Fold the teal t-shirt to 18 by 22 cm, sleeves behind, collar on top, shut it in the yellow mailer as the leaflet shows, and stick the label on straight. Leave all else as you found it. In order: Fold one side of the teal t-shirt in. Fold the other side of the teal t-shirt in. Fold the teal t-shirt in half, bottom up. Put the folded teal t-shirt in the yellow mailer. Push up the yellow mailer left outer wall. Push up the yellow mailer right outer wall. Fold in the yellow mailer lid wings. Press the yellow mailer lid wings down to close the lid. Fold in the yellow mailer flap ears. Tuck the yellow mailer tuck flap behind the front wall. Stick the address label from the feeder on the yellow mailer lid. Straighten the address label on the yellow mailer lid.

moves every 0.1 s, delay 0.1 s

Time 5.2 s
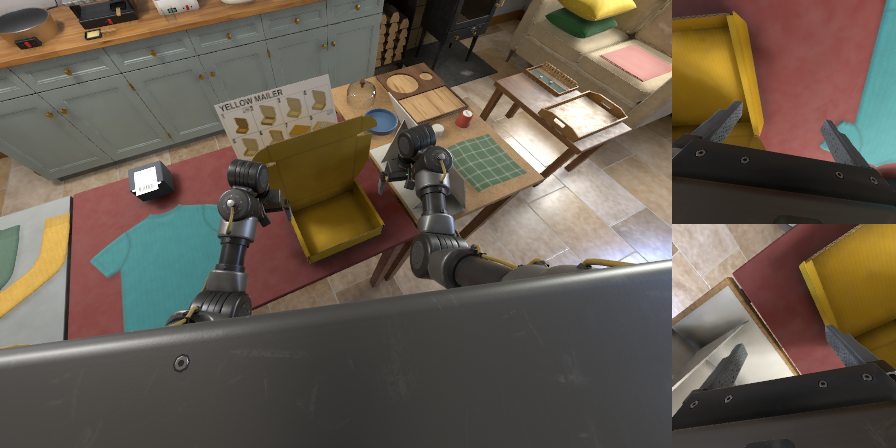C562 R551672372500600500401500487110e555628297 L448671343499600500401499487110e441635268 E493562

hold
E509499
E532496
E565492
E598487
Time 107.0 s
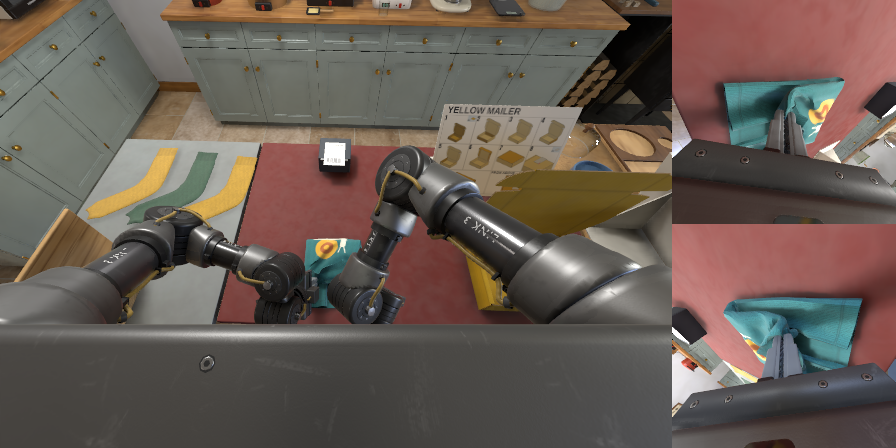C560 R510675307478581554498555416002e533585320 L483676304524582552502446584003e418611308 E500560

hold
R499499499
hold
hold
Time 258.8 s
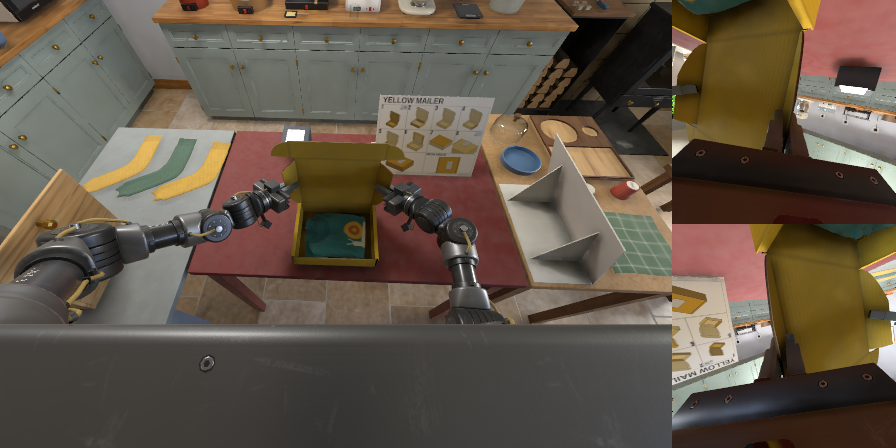C560 R534661380444534576419499441008e572639265 L467661381558535574421501562006e384604296 E500560

R500499500e533495502
Re534493504
Re533491505
Re531489507 L501499500500500500497
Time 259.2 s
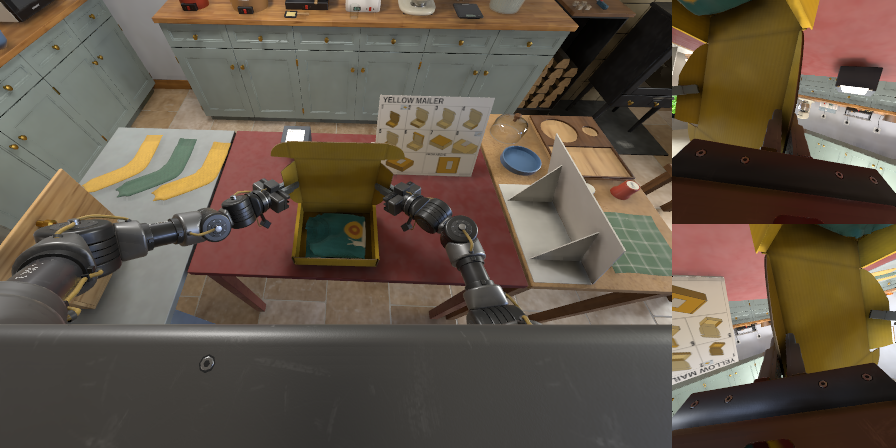C560 R534660380444534576419499441008e585637266 L466660381559535573422501563008e384604296 E500560

Re530487509
R500499500500500500497e528486511
Re527485512 L500500501501499500506
Re525484513
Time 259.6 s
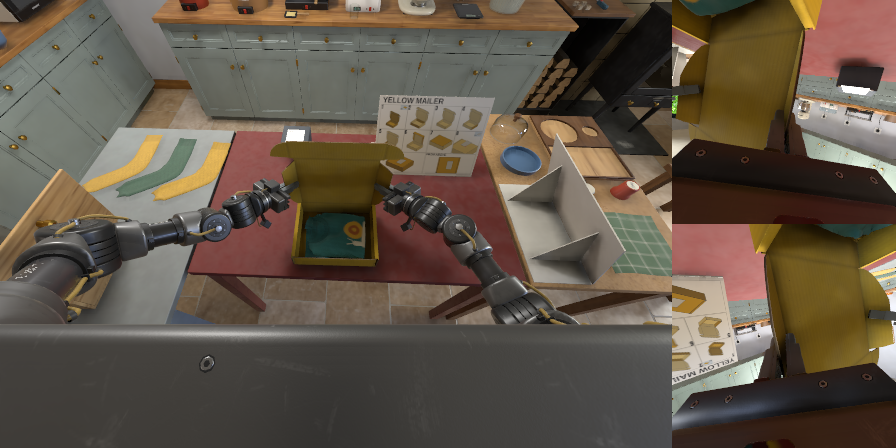C560 R534660380444533576420499441008e597632270 L467660381559535573422501563002e384604296 E500560

R501500500500502499506e521485512 L499500500500498500500
R500500499500507499500e507495502 L500500499500494500497
R499501497500512499500 L500500498500488501500
R498501496500513499500 L500500497500486501500
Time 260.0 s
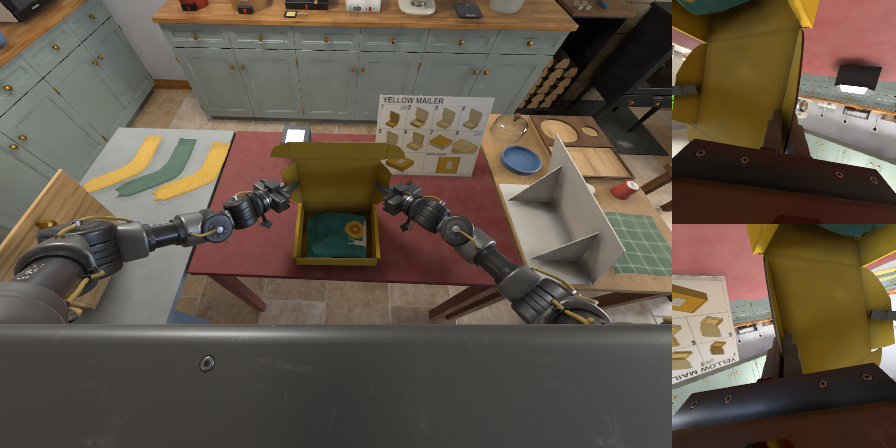C560 R534660380447534578417500444007e605627274 L467661381557534575420501560008e385605296 E500560

R499500497500514499500 L501500497500486500500
R499500499500514499500 L501500498500486500506
R499500499500514500500 L501500499500486500500
R499500499500513500500 L501500499500486500500e516513498
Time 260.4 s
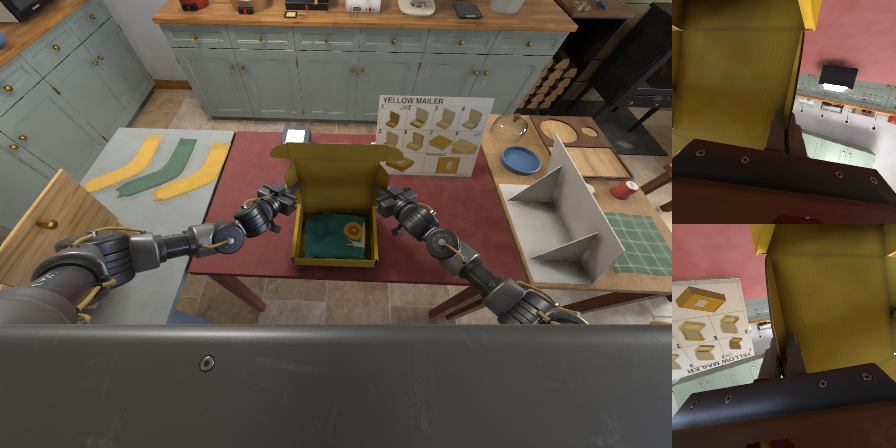C560 R533661379465534587407500462008e595633268 L467661380538535586409500541002e390612293 E500560

R499500499500513500500 L501500499500487500500
R498500499500513500500 L502500499501487500500
R498500499500514500500 L502500499501487500500
R497500498500513500497 L503500497500487500500
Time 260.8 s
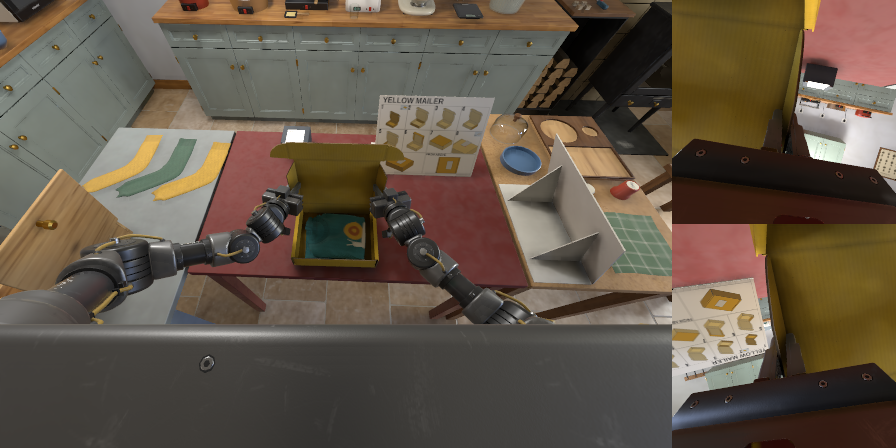C560 R533661379481534592402500480008e584637264 L467661380521534592403500523008e398617292 E500560

R497500499500513500500 L503500498500487500500
R498500499500514500505 L503500499500487500497
R497500499500514500500 L503500499500487500500
R496500500500513500500 L503500499500486500500e532509503
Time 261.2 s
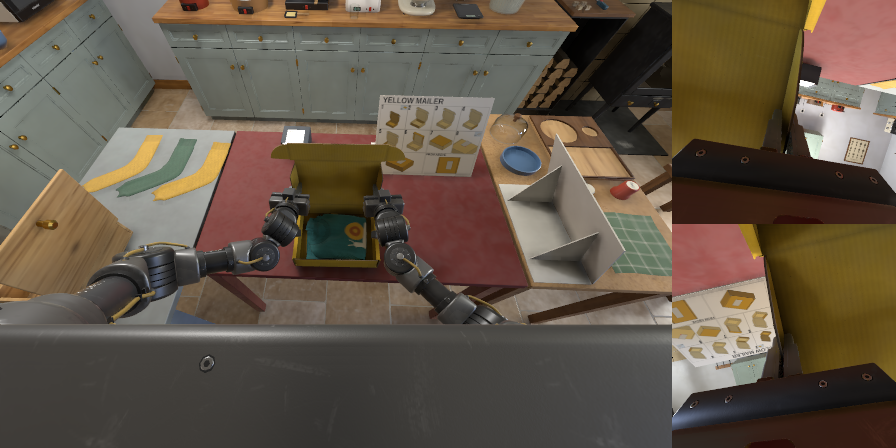C560 R533661379497534594400500497007e574639264 L468661380507534594400500507008e406622291 E500560

R496500500500513500500 L503500499500486500500
R496499500500513500500 L504500500500487500506
R496499500501513499500 L504500500500487500500
R496499500501513499500 L504500499500487500500
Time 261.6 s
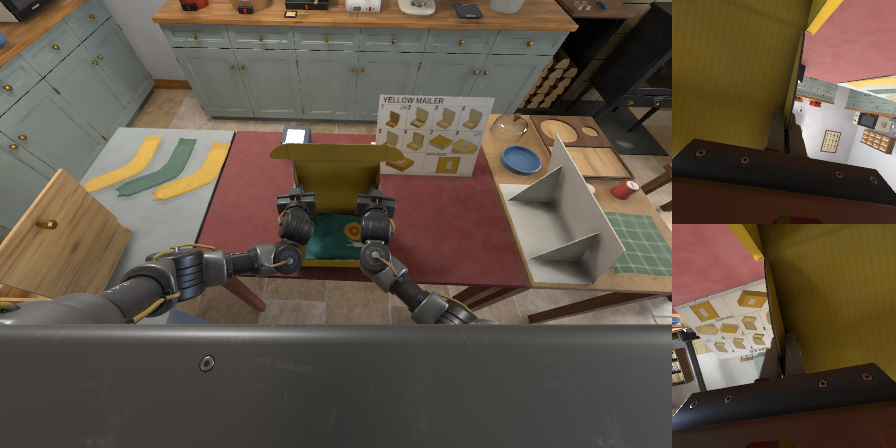C560 R532661378517535592402500518007e557639265 L469660380487534593401500486008e423625292 E500560

R497499500500513500500 L504500499500488500500
L503500499500492500500
R498499501500503500500
hold
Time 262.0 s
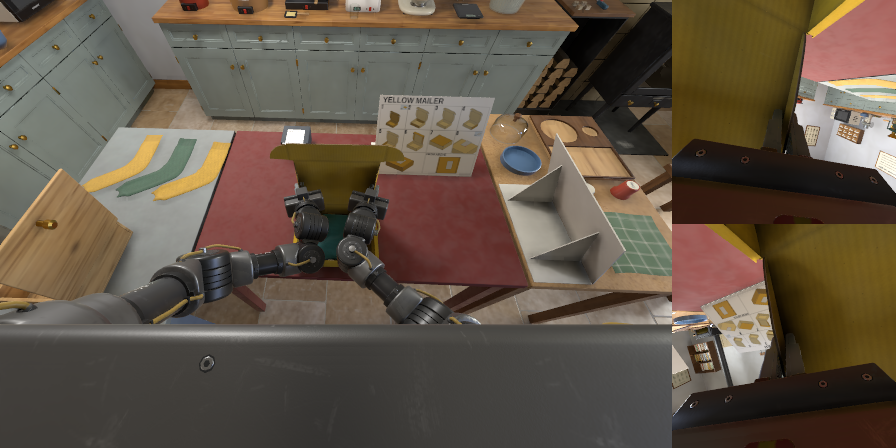C560 R531661378529535589405500531007e548637267 L470661379474535590404500472007e433626292 E500560

hold
hold
hold
R498499498500498500512 L501499499500502500511
R498499497501497500523 L501499497501504500522
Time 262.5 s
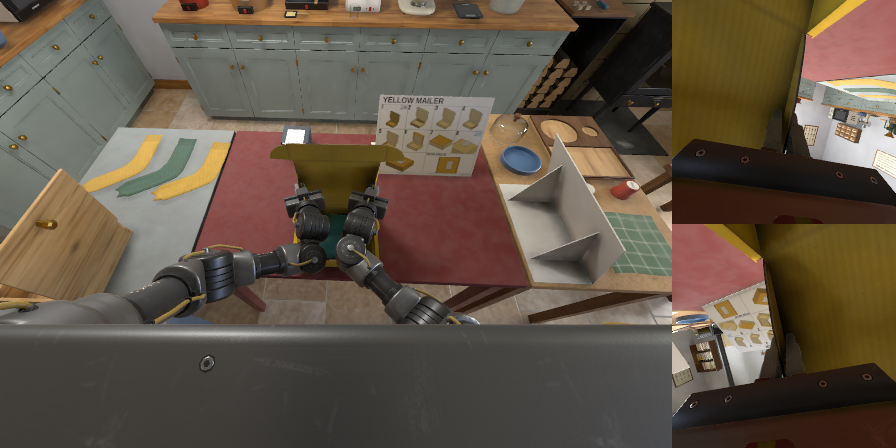C560 R531661378530535589405500532007e548637268 L469661379474535590404500472008e433626292 E500560

R498499496501496500500 L501499496501504500500
R499499495500495500522e514503496 L501500495501504500514
R501500495500493500500e521504494 L499500496500506500500
R503500495500492500510e526505492 L497500495500509500510
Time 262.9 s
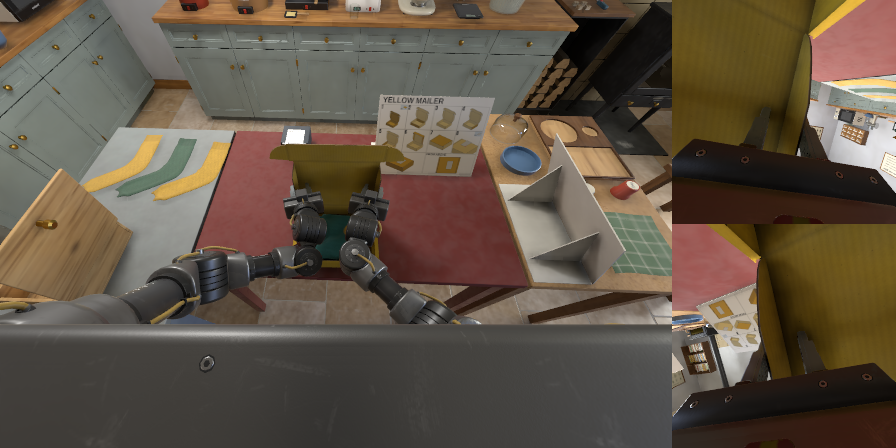C560 R530660376524534591403500525040e554639265 L470661377479534592402500478040e427627291 E500560

R504501494500491500500 L496499495500510500500
R504500493500490500510 L496499494500510500509
R504500493500490500500 L496499493500510500500e471493499
R504500493500491500500 L496500493501509500500e473493499
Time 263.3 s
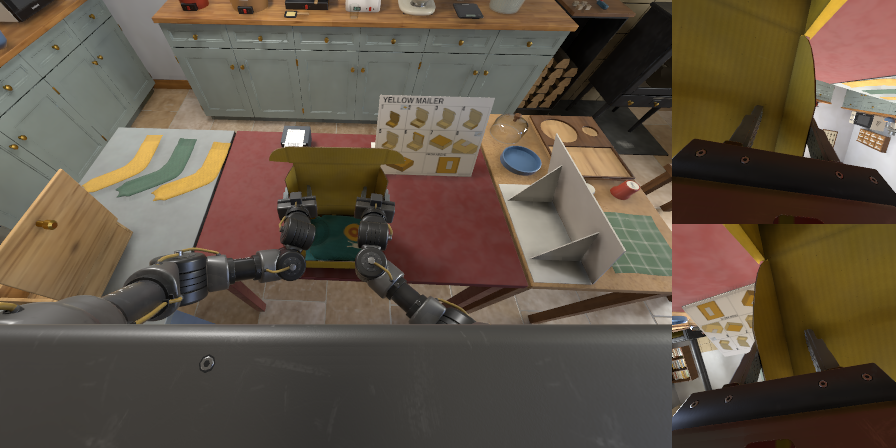C560 R532661374512534593401500512060e566640261 L468661375492534594400500491059e414625290 E500560

R502500496501494500500 L498500496501506500500
R501500498
L500499501
hold
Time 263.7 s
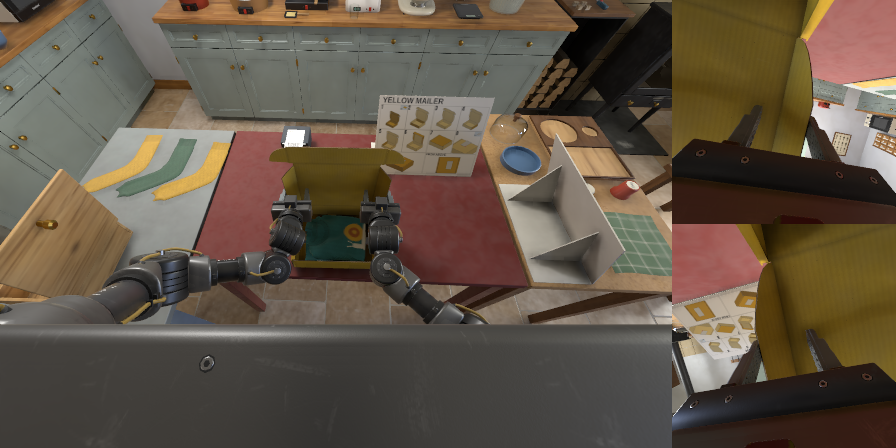C560 R533661372505534594400500505060e570641260 L467661374499534594400500498059e410624290 E500560

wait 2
R500500500
hold
R500501500
hold
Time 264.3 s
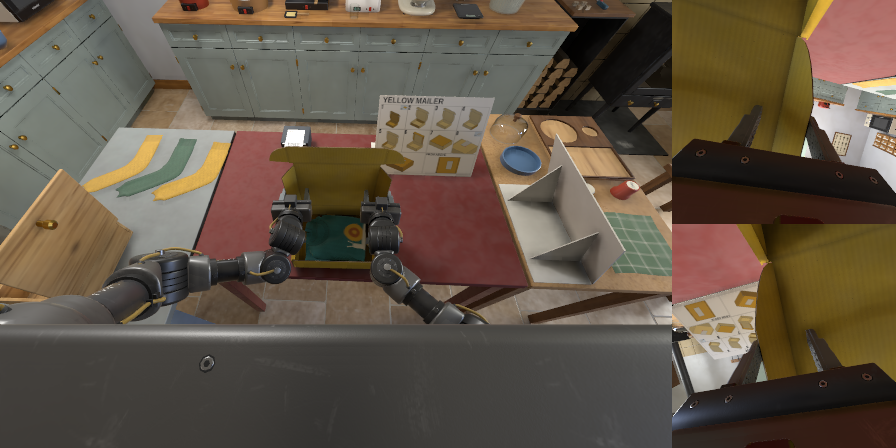C560 R533661372505534594400500505060e570641260 L467661374499534594400500498059e410624290 E500560

R500500500
hold
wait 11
R503500502499498500503 L498500502500502500504
R505499503499496500506 L496499503499504500507
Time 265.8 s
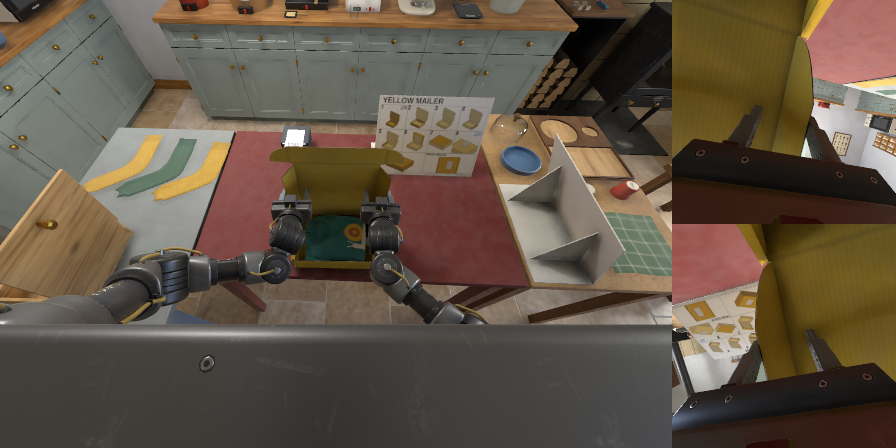C560 R533661373504534594400500504060e571640260 L467661374499534594400500499059e409624290 E500560

R507499504500495500500 L494499505499505500500
R506499504500495500504 L494499505500505500507
R506498505500495500500 L494499504500505500500
R506497504500495500497 L495497503500505500497
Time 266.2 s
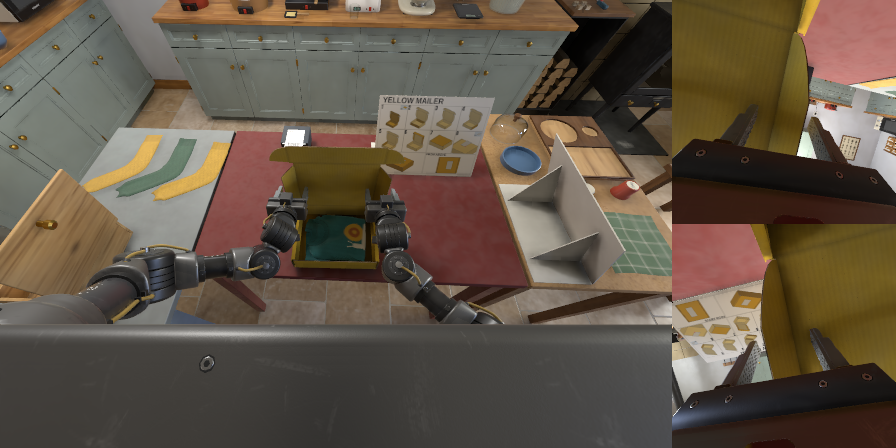C560 R535660374498534594400500497070e578640261 L465660376506534594400500506070e403621290 E500560

R505489502501494500500 L495490502501506500500
R504481500502494500500 L496481500502506500500
R503476498502493500497 L496476498502506500497
R503475497502493501500 L497475497502507499500
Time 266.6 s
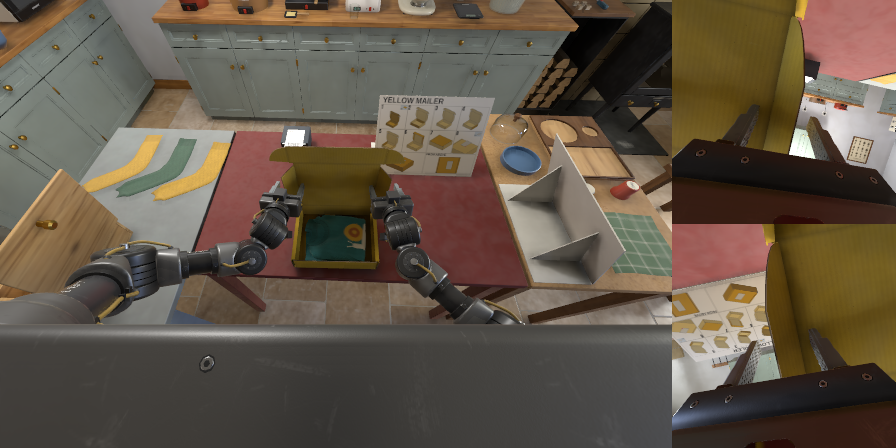C560 R537655375491533594400500490064e584638261 L463655376513533594401500513064e397618291 E500560

R503475498502494501497 L497476498503507499497e478483504
R503478499503494500500 L497477499503506500500
R502486499 L499486499501504500500
hold
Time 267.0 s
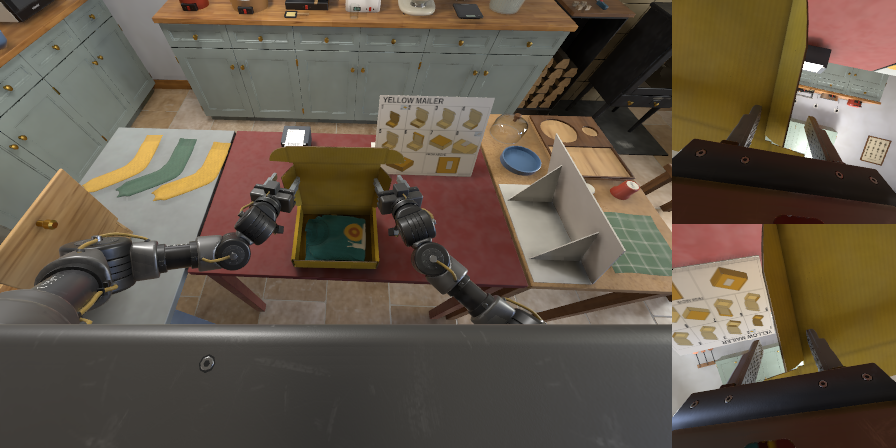C560 R538646374482530594402500481061e593636261 L462646375521530593402500522061e389612292 E500560

L500499500
hold
hold
hold
hold
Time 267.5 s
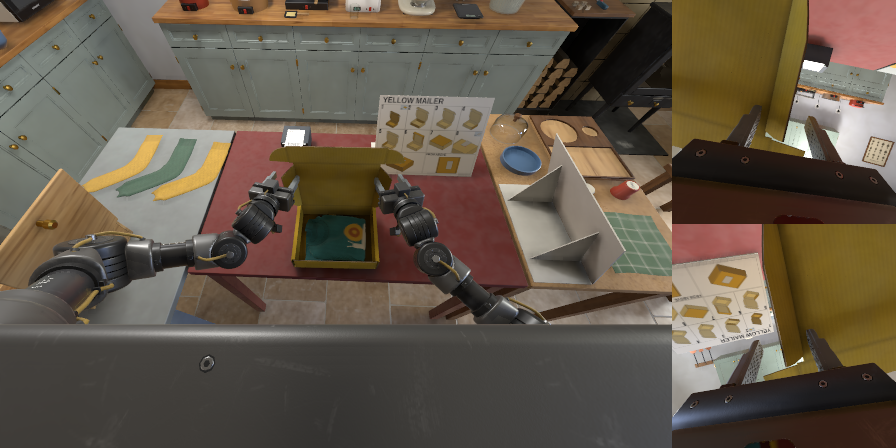C560 R538645374482529594402500481061e594636261 L462645375522530593403500523061e387610292 E500560

L500501500
hold
L500501500
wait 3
R498499498501494501497 L503499498501506500497
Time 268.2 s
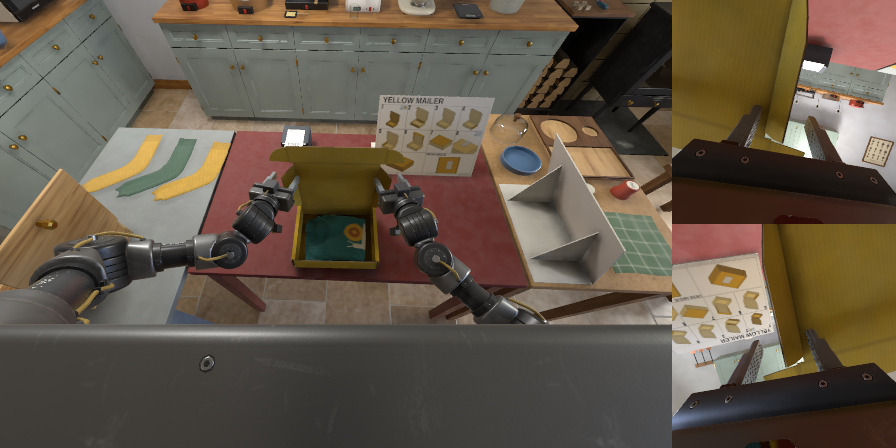C560 R538645374482529594402500481061e594636261 L462646375522530593403500523061e387611292 E500560

R496499496501488501496 L504499496502512499500
R496499495502485501500 L505499494502515499500
R495500494502485501500 L505500493502515499497
R495501493502485501497 L505500493502515499500
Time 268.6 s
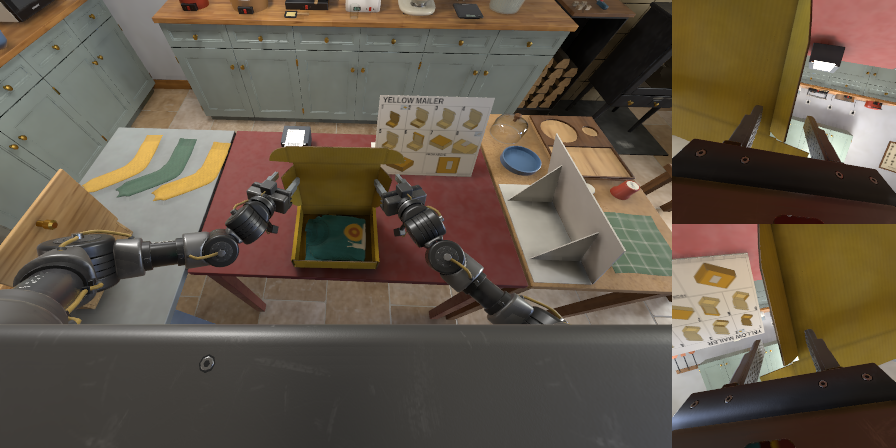C560 R537645372467527590406500466057e604631262 L464645374536527589407500538055e381606291 E500560

R495500493501485501500 L504499494502515499497
R495499493501485501500 L505499493502515499500
R496499494502485501497e521484510 L504500492502514499500
R496500494502485501500 L504500492502514499500
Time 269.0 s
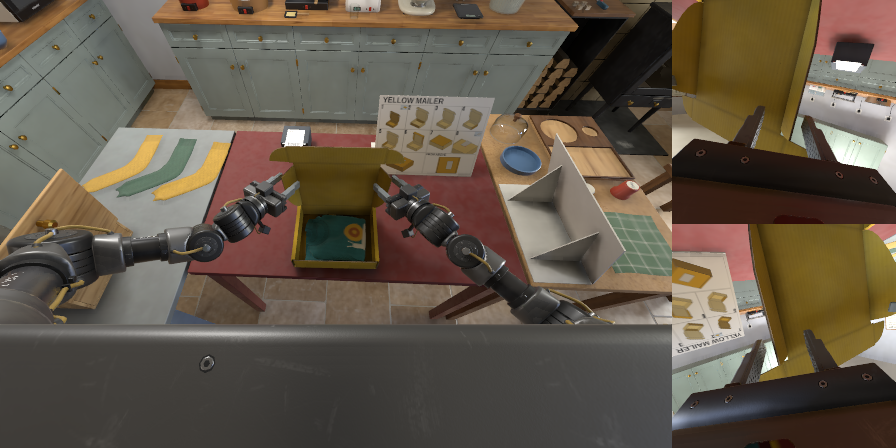C560 R535645369449525582415499447051e613625265 L466645371554524580417501556052e376601291 E500560

R497500493502485501500 L504499493502515499497e493486505
R496500492501486502500 L504499493502514499500
R497500491501487502497 L503500492502513499500
R497500492501487501496 L503501491501513499500
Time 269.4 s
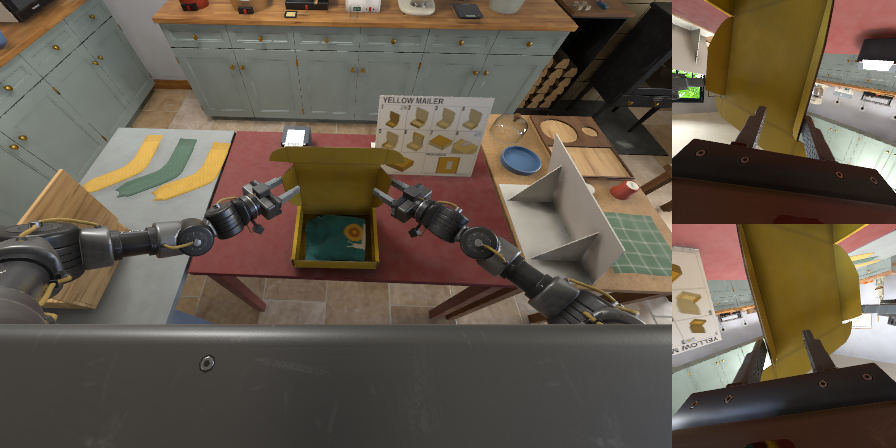C560 R533645367434522572426500433051e618621268 L467645368568522570428500570049e374598292 E500560

R496500492502487501500 L504500492501513499500
R496501493502487501500 L504500493501513499500
R495501493501487502500 L505501493501513499497
R495501494501487502500 L505501494501513498500
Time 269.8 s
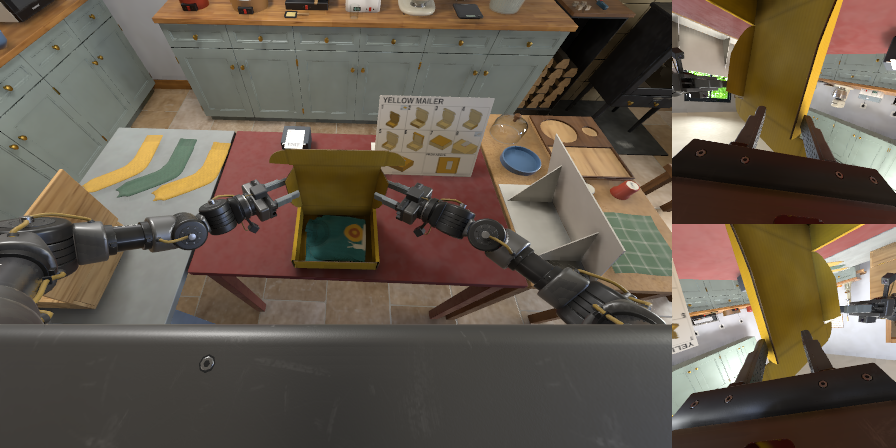C560 R532645363421519558441500419048e621617272 L468646364581519555444500583049e373595293 E500560

R495500495501487502500 L505501495501513498500
R495500496501487501500 L505501496501513498500
R496501496500487501497 L505501495501513499500
R497502493500487501500 L503502492501513499500
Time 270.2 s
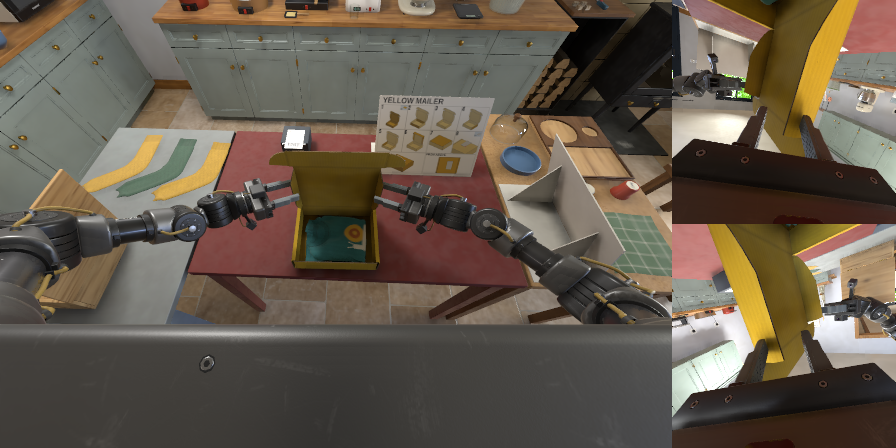C560 R530646362412516545455500411048e621615277 L469646363589516542458500591046e374594295 E500560

R499503489500487501500 L500503489500513500497
R500504487501487501500 L499504487500513500500
R501505487501487500497 L499505487500513500500
R501505487500487500500 L499506487500513500500
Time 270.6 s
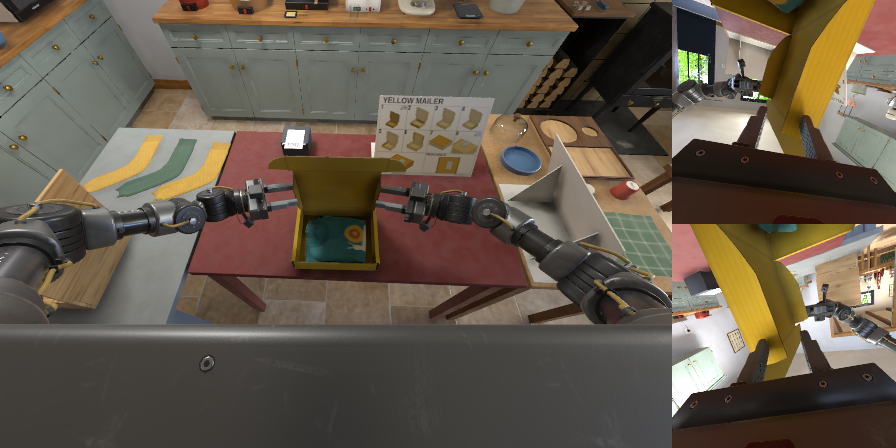C560 R530647358405514528471500404045e621611283 L469647359596515525475500597043e376593298 E500560

R500506487500486500500 L499506488500514500497
R500506488500486500500 L499506489500514500500
R500507489500488500497 L500507489500512500497
R500508489500492500500 L500508489500508500500
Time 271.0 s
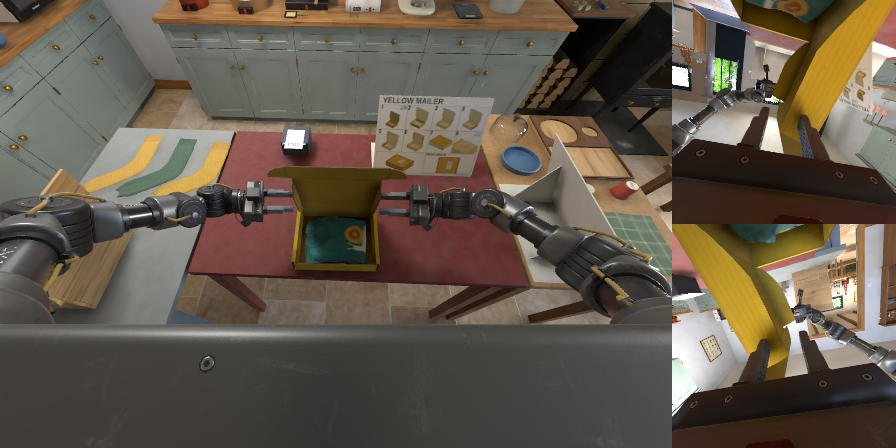C560 R531649352401514508492500400039e619606291 L468649353599514505495500600037e380592302 E500560

R499509488500496500497 L501509487500504500497
R498510488 L502510488
R498510488499500499497 L502511489499500501497
R498511489 L502512490
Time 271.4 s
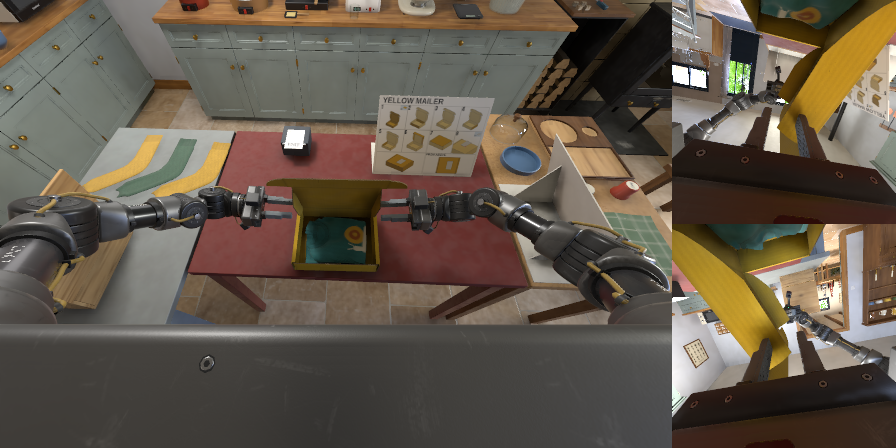C560 R532652348401513503497500400033e619607291 L468652349599513500500499600031e380594301 E500560

R498511491500500499497 L502511491500500501497
R498508495 L502508494
hold
hold
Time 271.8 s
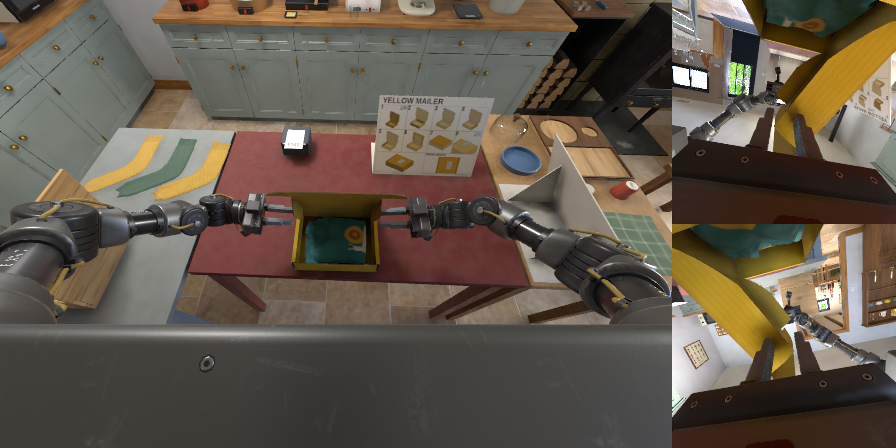C560 R532655344401513503497500400030e619608289 L468655346599514500501499600028e380595300 E500560

R498502501
hold
R498504499 L502504499
R497509495499499498500 L502508495499501501500
R497512492499497498500 L502511492498502501500
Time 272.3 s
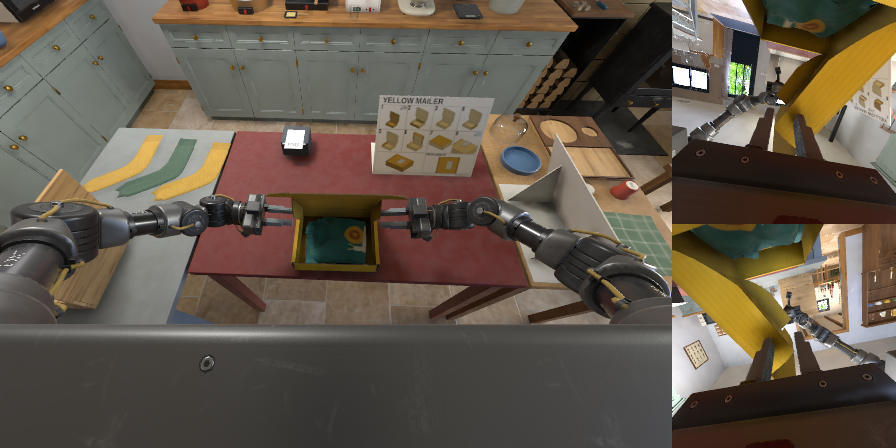C560 R532656344401513503497500400029e619608289 L468656345599514499501499600028e380595300 E500560

R497512492499497498500 L502511492499503501500
R498512492500497498500 L501512492499503502500
R498512492500497498500 L501512492499503502500
R498513492500497498500 L501512492500502502500
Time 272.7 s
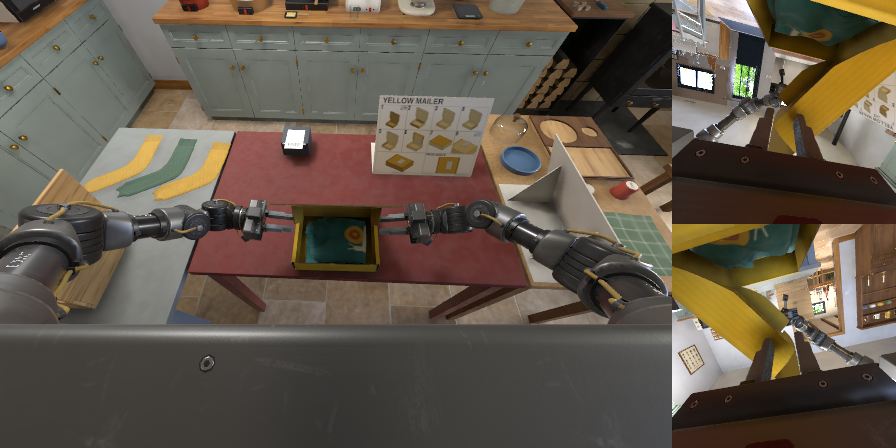C560 R531659340401515499501500400029e619608289 L468659341599515496504500600028e381597300 E500560

R498513491 L501513491500501502500
R498514491500499497500 L501514491500500502500
R498515491500500497500 L501515491500500503500
R499514492500500497500 L502515492500500503500
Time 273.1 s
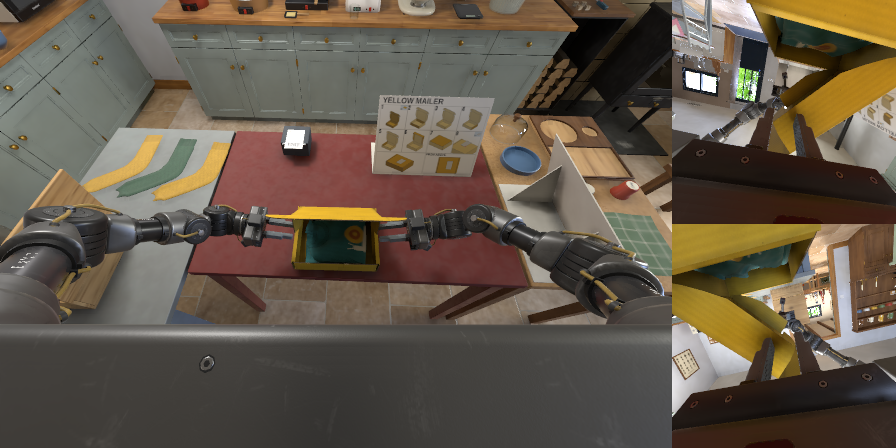C560 R531665336402518497503500400029e618609289 L467665337598517494506500600028e382598299 E500560

R499515492 L502515492500500503500
R499515492500500497500 L502515493500500503500e505503502
R498516492500500497500 L501515493
R498513494 L501512495500500502500
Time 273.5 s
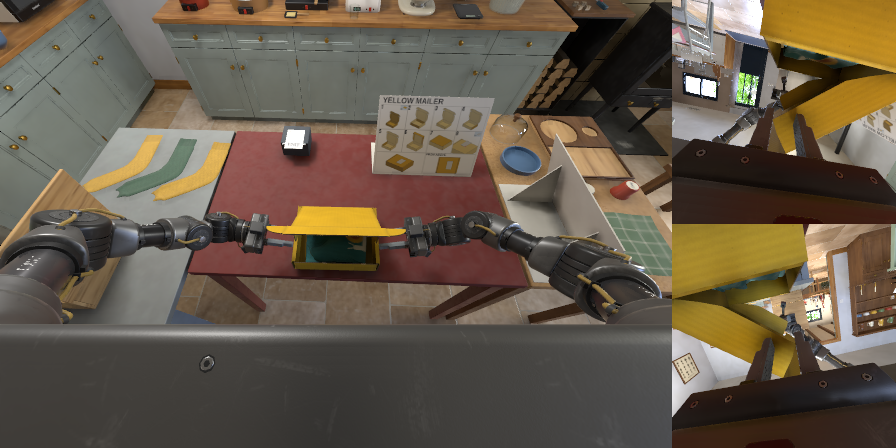C560 R532670333402521497503500400030e617611287 L467670334598520493507501600028e383600299 E500560

hold
R498503500500500499500 L502502500
hold
R498501500
R498502500 L502501500
